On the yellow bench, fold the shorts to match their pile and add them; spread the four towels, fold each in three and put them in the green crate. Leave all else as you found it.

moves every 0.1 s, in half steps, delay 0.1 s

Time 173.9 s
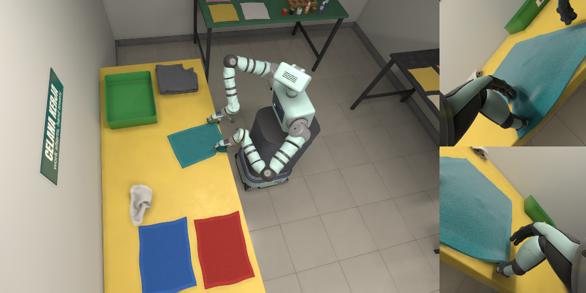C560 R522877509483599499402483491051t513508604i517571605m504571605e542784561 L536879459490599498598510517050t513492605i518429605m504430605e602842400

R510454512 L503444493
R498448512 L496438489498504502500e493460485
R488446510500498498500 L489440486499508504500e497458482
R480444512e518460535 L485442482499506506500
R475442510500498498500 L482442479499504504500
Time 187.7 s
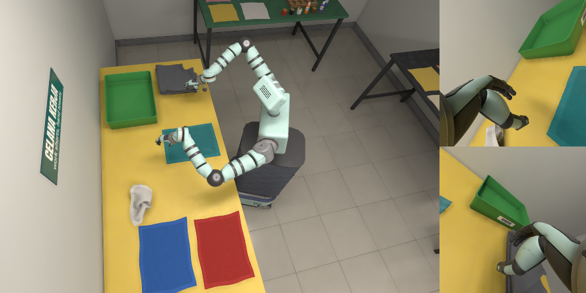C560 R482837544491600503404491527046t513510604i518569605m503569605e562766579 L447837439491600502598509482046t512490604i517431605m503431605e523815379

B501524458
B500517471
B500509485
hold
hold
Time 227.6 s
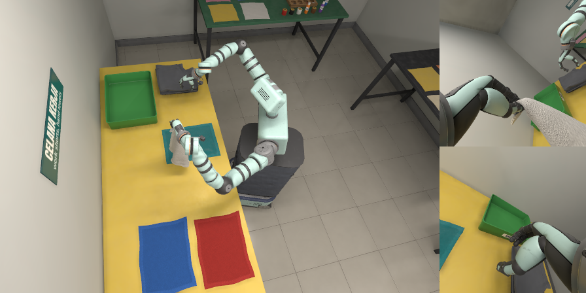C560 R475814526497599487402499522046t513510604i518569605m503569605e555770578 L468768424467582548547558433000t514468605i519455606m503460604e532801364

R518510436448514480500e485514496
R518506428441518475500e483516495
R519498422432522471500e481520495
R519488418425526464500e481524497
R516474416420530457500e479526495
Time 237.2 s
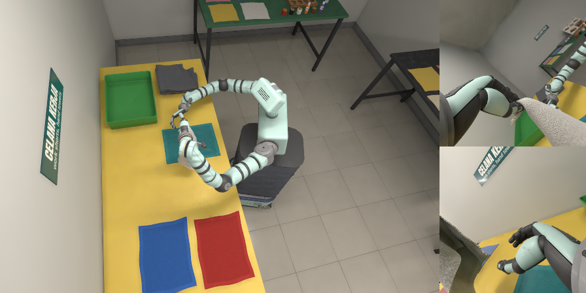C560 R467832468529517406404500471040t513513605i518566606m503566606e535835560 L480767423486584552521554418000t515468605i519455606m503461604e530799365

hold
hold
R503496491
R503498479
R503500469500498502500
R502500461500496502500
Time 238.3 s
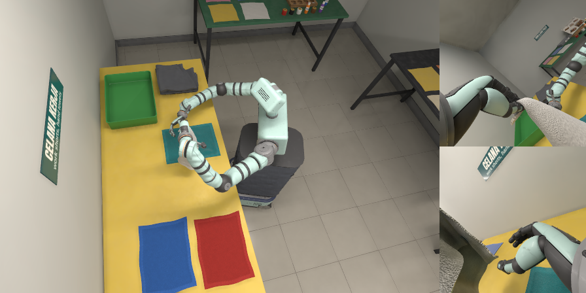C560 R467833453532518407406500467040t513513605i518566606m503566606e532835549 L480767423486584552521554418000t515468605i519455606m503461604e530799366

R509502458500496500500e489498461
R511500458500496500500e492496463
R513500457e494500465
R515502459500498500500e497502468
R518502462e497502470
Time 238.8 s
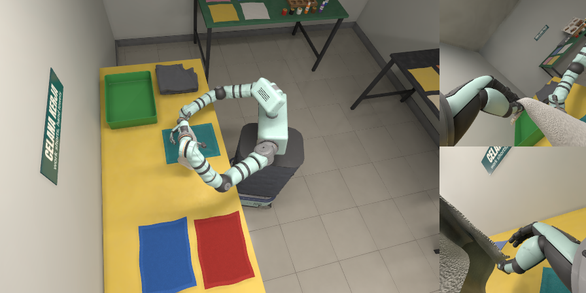C560 R469834441536518408407500463040t513513605i518566606m503566606e529834540 L480767423486584552521554418000t515468605i519455606m503461604e530799366

R518500473500498502500e498502478
R517500481e499502484
R511498492498498500500e500502490
R506496499e499502492
R502496502500500500500e499504494
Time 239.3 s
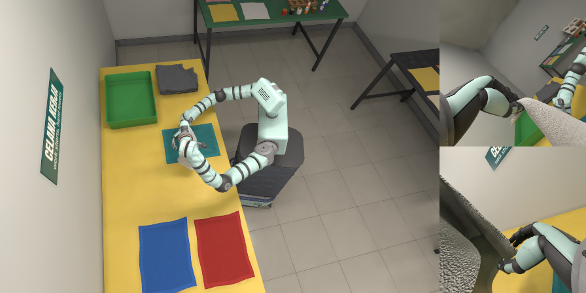C560 R473835434538517409408499462040t513513605i518566606m503566606e529834536 L480767423486584552521554418000t515468605i519455606m503461604e531799366

R502496502
hold
hold
hold
R503496504
R503496506
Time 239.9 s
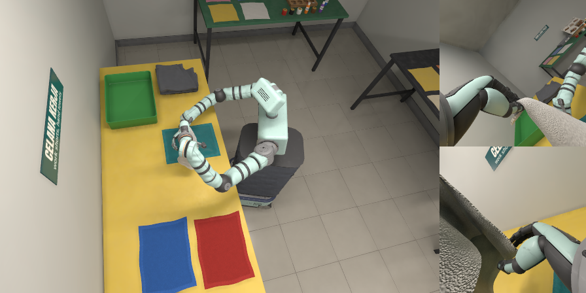C560 R473835433538517409408499462040t513513605i518566606m503566606e529835536 L480767423486584552521554418000t515468605i519455606m503461604e530799366

hold
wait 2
Rt500502500i500499500m500499500
Rt500506500i500494500m500494500
hold
Rt500505500i500494500m500494500
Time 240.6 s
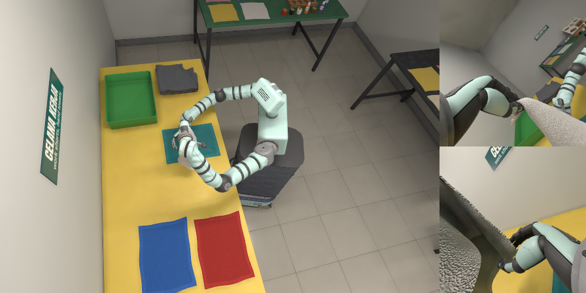C560 R473835434538517409408500462034t513516605i518563606m503563606e529835536 L480767423486584552521554418000t515468605i519455606m503461604e530799366

Rt500505500i500494500m500494500
Rt500505500i500494500m500494500
Rt500505500i500494500m500494500
Rt500505500i500494500m500494500
Rt500505500i500494500m500494500
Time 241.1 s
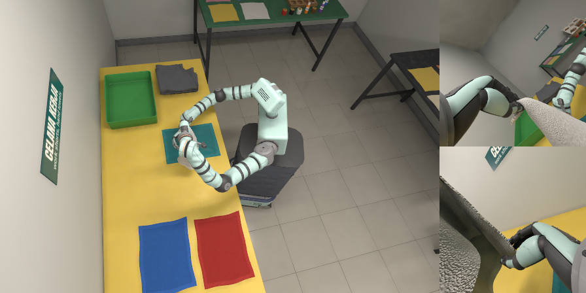C560 R473835434538517409408500462019t513523605i518554606m503554606e529835536 L480767423486584552521554418000t515468605i519455606m503461604e530799366

Rt500505500i500494500m500494500
Rt500505500i500493500m500494500
Rt500506500i500493500m500494500
Rt500506500i500493499m500494500
Rt500506499i500493498m500494499
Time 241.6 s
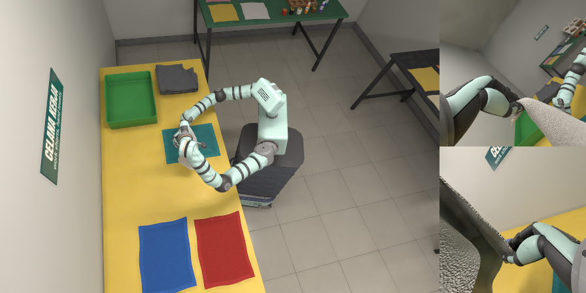C560 R473835434538517409408500462003t513530605i518545606m503545606e529835536 L480767423486584552521554418000t515468605i519455606m503461604e530799366

Rt500508499i500493498m500493499
Rt501513496i499491497m500494497
Rt503530486i497480490m501489493
Rt506543473i496470482m502483489
Rt507544470i495469480m503482489
hold
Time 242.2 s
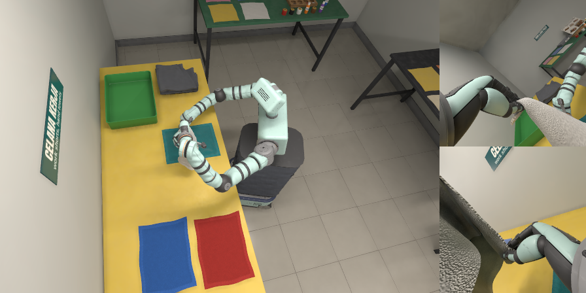C560 R473835434538517409408500462000t513532605i518543606m502542606e529835536 L480767423486584552521554418000t515468605i519455606m503461604e530799366

hold
Ri495469480
hold
hold
hold
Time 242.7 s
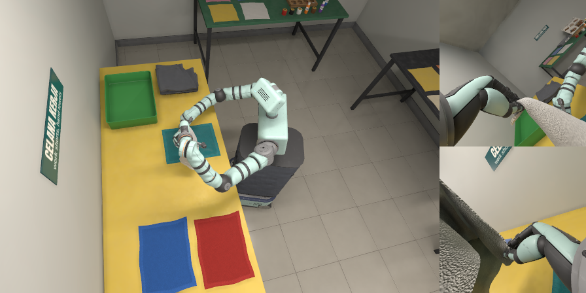C560 R473835434538517409408499462000t514533605i518543606m503541606e529835536 L480767423486584552521554418000t515468605i519455606m503461604e530799366

hold
hold
hold
hold
hold
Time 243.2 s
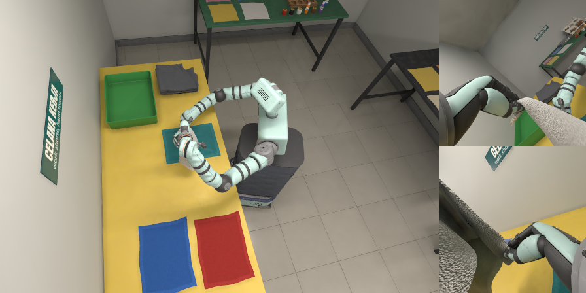C560 R473835434538517409408499462000t514533605i518543606m503541606e529835536 L480767423486584552521554418000t515468605i519455606m503461604e530799366

hold
hold
hold
hold
hold
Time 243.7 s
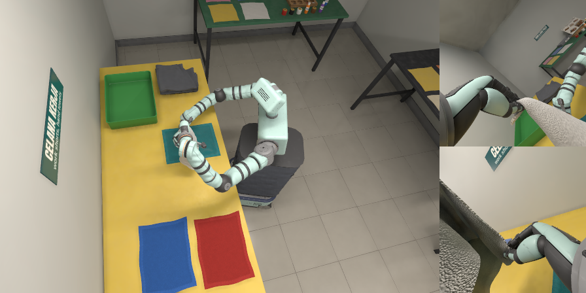C560 R473835434538517409408499462000t514533605i518543606m503541606e529835536 L480767423486584552521554418000t515468605i519455606m503461604e530799366

hold
hold
hold
hold
R502496510503500504500 L503496504500494502500
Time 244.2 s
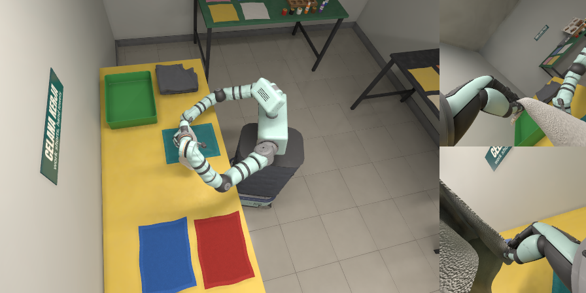C560 R473835434538517409408499462000t514533605i518543606m503541606e529835536 L480767423486584552521554418000t515468605i519455606m503461604e530799366

R501494518507502507500 L505498503500486502500
R498492527512502508500 L506498501500478500500
R497490531514502512500 L506498499502472500500
R497488533514504514500 L506500499502470500500
R496486535516504513500 L506502497500470500500
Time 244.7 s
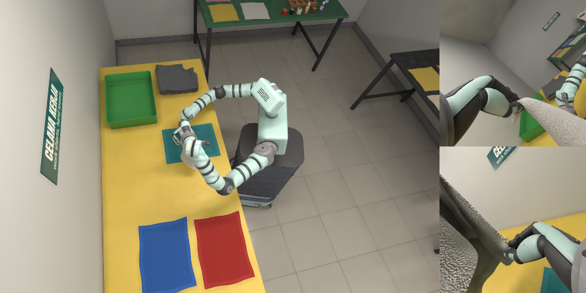C560 R472835439535527410407496463000t514533605i518543606m503541606e528831541 L480767423478584550534554423000t515468605i519455606m503461604e534800361

R495486533516502511500 L503504495500470500500
R495484533514502512500 L503504495500470500500i495533479
R497482531514502514500 L505504495500470500500
R497482531516502513500 L505504493500470500500
R497480531516504513500 L505504493500470502500
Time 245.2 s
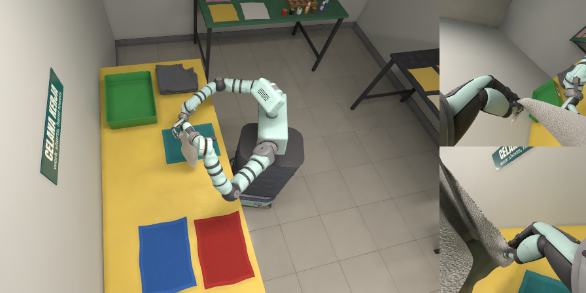C560 R469832448528544414407489465000t513533605i518543606m503541606e528822549 L479769421464584541555555437000t515468605i519455606m503461604e542800354

R497480529519506515500 L505506493500470500500e518498487
R499476529521506515500 L505508491500470500500
R499470529521508517500e503434518 L506508489500470500500
R499466531521508519500e507428517 L508510487500470498500
R497460531521508517500 L508512485500470498500
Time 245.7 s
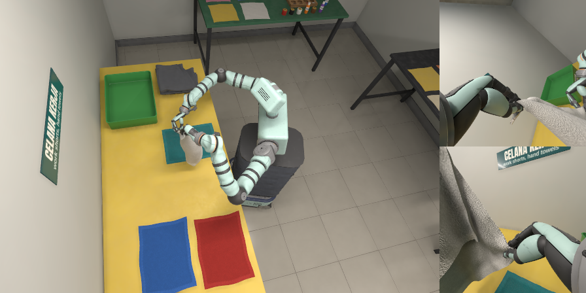C560 R467828456515562423407482467000t513534604i518543606m503541606e528806555 L480772417454584530571555455000t514468605i519455606m503461604e549797350

R497456529521510517500 L507514483500470500500
R499458529523510518500 L507516481498470500500
R500458526523508516500 L509518480498470498500
R501460520523508516500 L507518481500470498500
R500462514523508518500 L505518483500470498500
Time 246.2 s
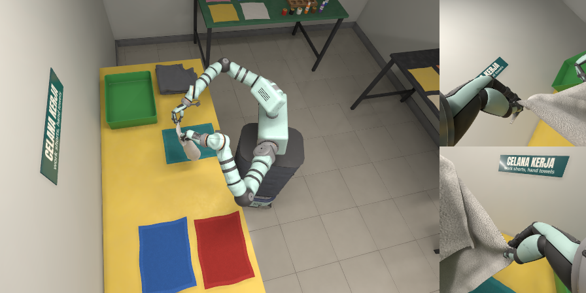C560 R465817464497578437408473470000t513534604i518543606m503542606e532788559 L481777411448584515581554478000t514468605i519455606m503461604e556793346

R502466510521510517500 L507520483500470498500
R505468505519510515500 L508520485500470498500
R506472501519510515500 L506522487500470498500
R504474499516512513500 L504522487500470498500
R504476499516512513500 L504524487500468498500
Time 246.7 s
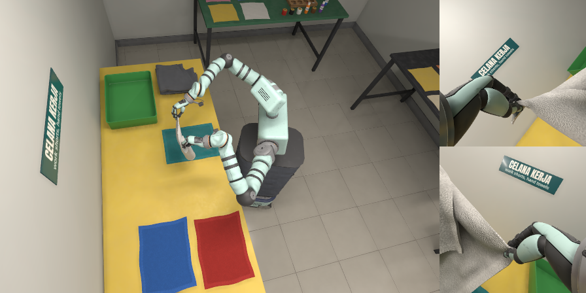C560 R465809467479586454411464472000t513534604i518543606m503542606e535778556 L482784406447585500585553502000t514468605i519455606m503460604e557790347

R506476497516512513500 L506526487500468498500
R508478497516512513500 L506528487500470498500
R507480495516512513500 L504532487500470498500
R507480493516512513500 L504532487502470498500
R507482493516512513500 L504532489502470498500
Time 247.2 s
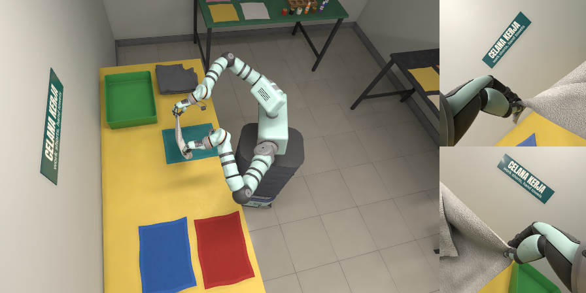C560 R465804466463588471413456476000t513535604i518543606m503542606e535772551 L482793401451586484581551527000t514467605i519455606m503460604e552791349

R507484493516510511500 L502534489500470498500
R507486493512508510500 L503526491500476498500
R505490495508506509500 L503516495500482498500
R504494497505504505500 L504506497
L502500502500496500500
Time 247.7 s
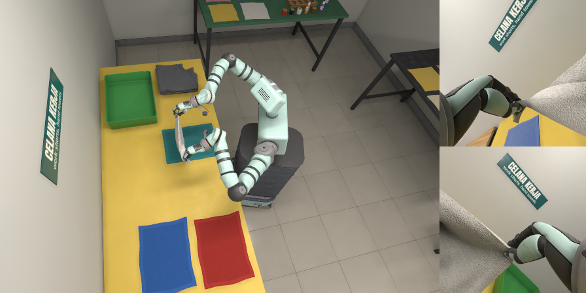C560 R465800464452587486416450478000t513535604i518542606m503542606e536767544 L483801397457587474573550546000t514467605i519456606m503460604e547791352

hold
hold
hold
hold
hold
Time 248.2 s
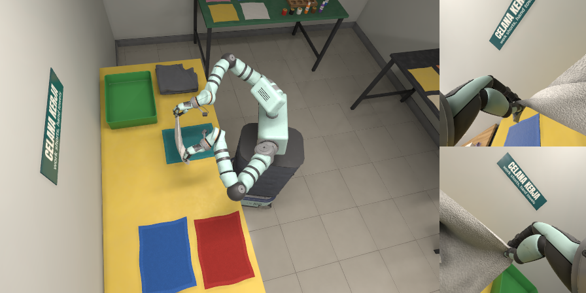C560 R465800464451586487416450478000t513535604i518542606m503542606e536767543 L483802397458587473573550547000t513467605i519456606m503460604e547791353

hold
hold
hold
hold
hold
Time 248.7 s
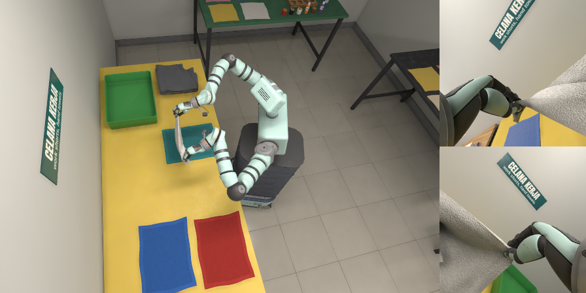C560 R465800464451586487416450478000t513535604i518542606m503542606e536767544 L483802397458587473573550547000t513467605i519456606m503460604e547791353

hold
hold
hold
hold
hold
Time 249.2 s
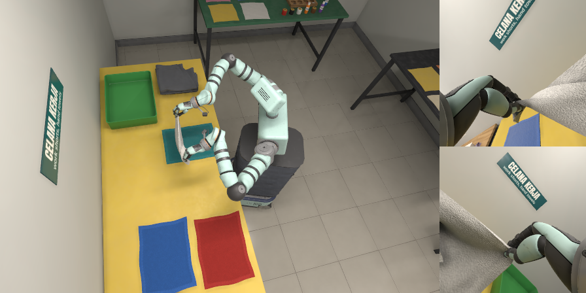C560 R465800464451586487416450478000t513535604i518542606m503542606e536767544 L483802397458587473573550547000t513467605i519456606m503460604e547791353

hold
hold
hold
hold
hold
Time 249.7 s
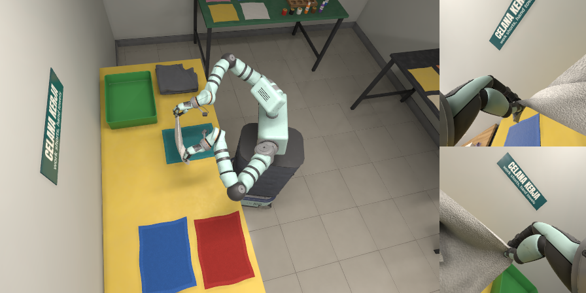C560 R465800464451586487416450478000t513535604i518542606m503542606e536767544 L483802397458587473573550547000t513467605i519456606m503460604e547791353

hold
hold
hold
hold
hold
hold
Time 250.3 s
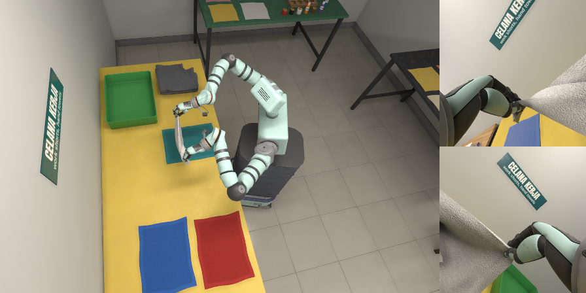C560 R465800464451586487416450478000t513535604i518542606m503542606e536767544 L483802397458587473573550547000t513467605i519456606m503460604e547791353

hold
hold
hold
R504488501e503492495 L504498501504506499500
R504478501 L504500501508512501500
R506466499 L504502501512516500500
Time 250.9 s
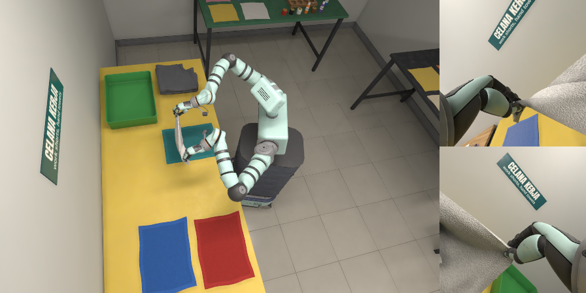C560 R465799464451586487416450478000t513535604i518542606m503542606e536766543 L483802397457587477574549546000t514467605i519456606m503460604e548791352

R505460495 L502506502516520497500
R505458495500500502500 L501508506518524497500
R505460495498500502500 L501510508520524499500
R505462493498500502500 L500510510520524499500
R505462491 L500512512518524499500
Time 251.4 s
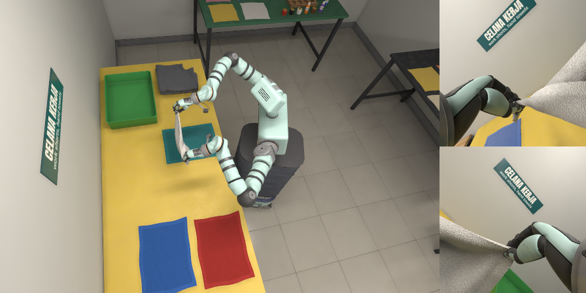C560 R466789462451586487417449478000t513535604i518542606m503542606e538763542 L482806399456590500583541537000t514467605i519456606m503460604e559792346

R506464489500500502500 L500514512518524499500
R506466489 L498516512520524499500
R506468489498500502500 L498516512522524498500
R506470489 L498516514524520496500
R506472489498500502500 L497516517526516496500
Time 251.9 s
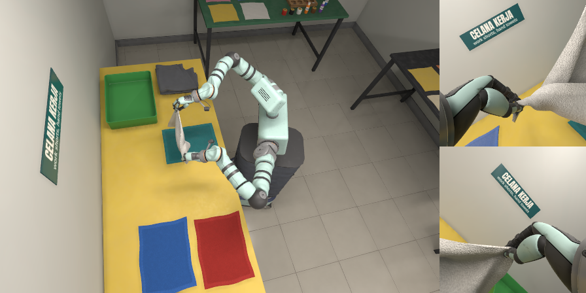C560 R467780458449585487418448478000t513535604i518542606m503542606e540760538 L481811402460588526591534524000t514467605i519455606m503460604e571787343

R506476489499500504500 L495516517528516495500
R508476487 L495518519528514495500
R507476483 L496522523528514495500
R509478480500500502500e506490475 L494524525528514495500
R509478480499500504500 L492524528526514496500
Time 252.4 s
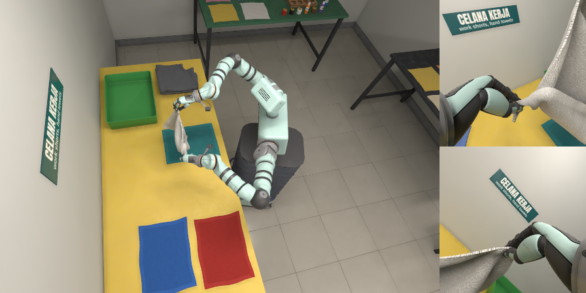C560 R468774453448584486419446479000t513535604i518542606m503542606e541758534 L479817409469579553595524519000t514467605i519455606m503460604e573786342

R509478480 L491526530526514496500
R509478478 L489528532528514495500
R510480476498500502500 L489528532528512495500
R510482476499500504500 L492528534526512496500
R509486482 L493522530520510499500
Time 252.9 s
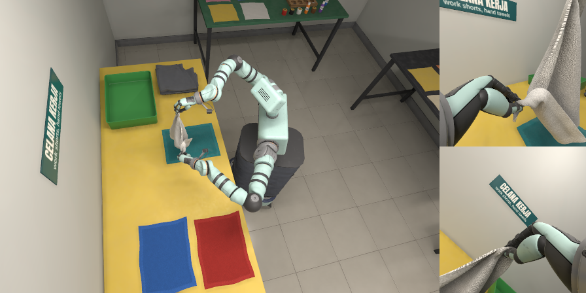C560 R470769447446583486420444479000t513535604i518542606m503542606e542755527 L476825417481564574598516512000t514467605i519455606m503460604e566796342

R508490488 L495514521514508500500
R507492495 L500506512508504499500
hold
hold
R503496504
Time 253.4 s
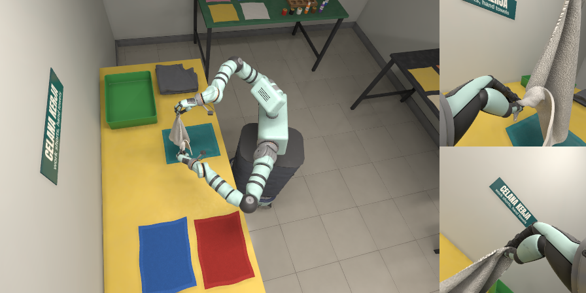C560 R471768444445582485420443479000t513535604i518542606m503542606e543755524 L475828421485557581599514508000t514467605i519455606m503460604e562802342

hold
L503498504t504464478i496527484m501508494
Lt501488494i498506496m500492500
Lt499517501i499482500m500475502
Lt499526500i499476499m500471501
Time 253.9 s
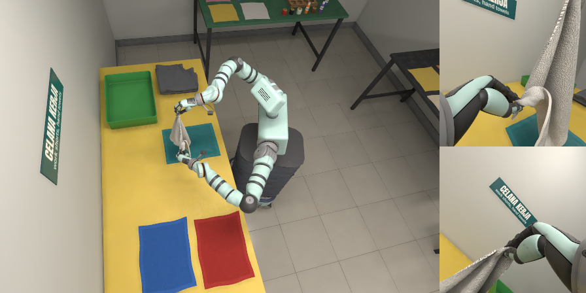C560 R470768444445582485420443479000t513535604i518542606m503542606e543755524 L475828421485557581599514508000t514466604i519453606m503456604e562803342

Lt499530500i499474498m501474500
Lt499517499i499484498m501487499
Lt500506499i500495499m500496500
Lt500499500i500501500m500501500
hold
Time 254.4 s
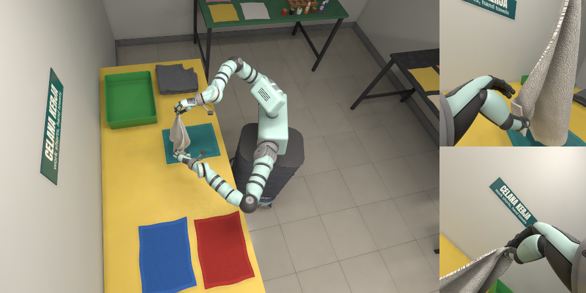C560 R470768444445582485420443479000t513535604i518542606m503542606e543755524 L475828421485557581599514508053t513493604i517428605m504428605e562803342

Lm500501500
hold
hold
hold
hold
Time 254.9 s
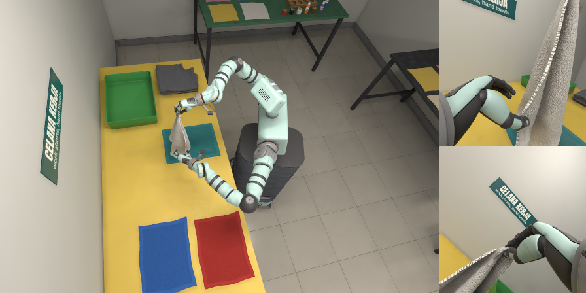C560 R470768444445582485420443479000t513535604i518542606m503542606e543755524 L475828421485557581599514508050t513492604i517429605m504429605e562803342

hold
hold
L507500491504502499500
L509502478508504497500
L508504464513502496500
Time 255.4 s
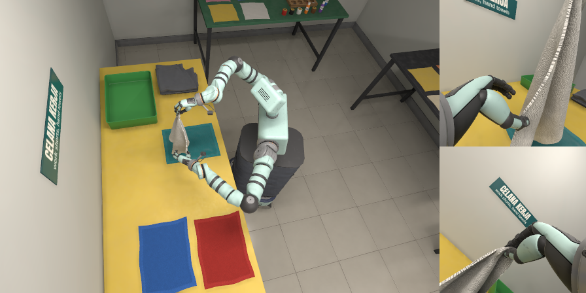C560 R470768444445582485420443479000t513535604i518542606m503542606e543755524 L475828419486555582599513508050t513492604i517429605m504429605e563802342

L509504456517502495500
L510506452517502493500
L512506449517504493500
L512504449519504495500
L512504451519502495500e524578498
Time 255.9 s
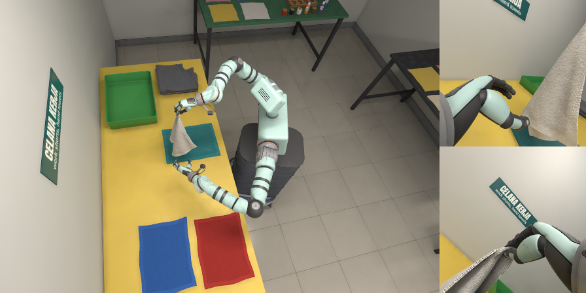C560 R470768444445582485420443479000t513535604i518542606m503542606e543755524 L478830407492542590600506506050t513492604i517429605m504429605e571810339

L512506451519502495500e523578502
L512506451517504495500e515572508
L510504462513504496500e510554509
L508502476510502496500e505536507
L506500489506500497500
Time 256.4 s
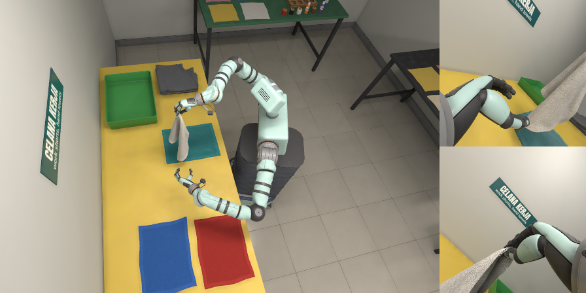C560 R470768444445582485420443479000t513535604i518542606m503542606e543755524 L480832394496527596600501504050t513492604i517429605m504429605e578829339

hold
hold
hold
hold
hold
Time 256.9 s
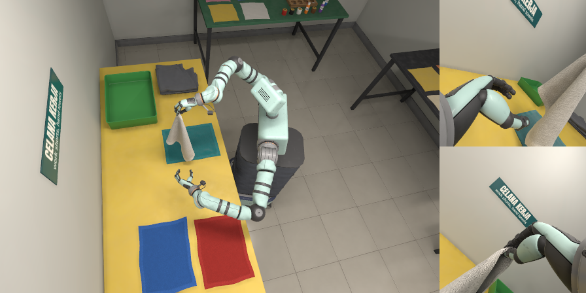C560 R470768444445582485420443479000t513535604i518542606m503542606e543755524 L481832393496526597600500504050t513492604i517429605m504429605e578831340

hold
hold
hold
hold
hold
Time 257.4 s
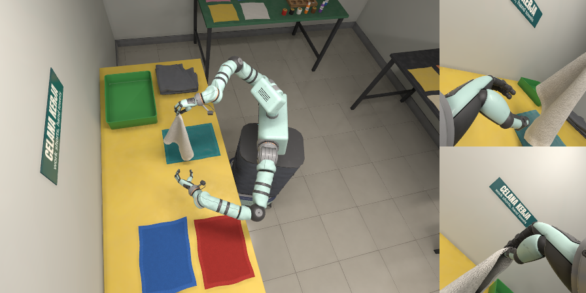C560 R470768444445582485420443479000t513535604i518542606m503542606e543755524 L481832393496526597600500504050t513492604i517429605m504429605e578831340

hold
hold
hold
hold
hold
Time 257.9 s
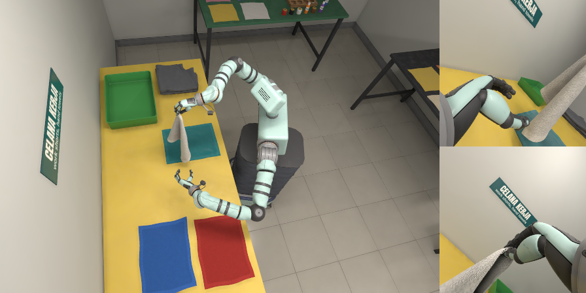C560 R470768444445582485420443479000t513535604i518542606m503542606e543755524 L481832393496526597600500504050t513492604i517429605m504429605e578831340

hold
hold
hold
hold
hold
